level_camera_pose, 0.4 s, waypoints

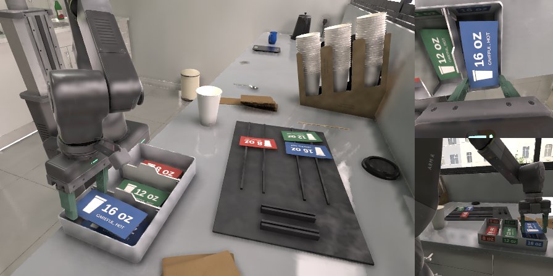R -226 373 329, -14 99 -4, -35 -9 -93, 69. Base. Camera 448, 2 55 83, 100 -4 0
R443593332486599496465491407069 B500500500

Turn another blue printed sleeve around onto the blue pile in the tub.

R444594333486599496465491407066
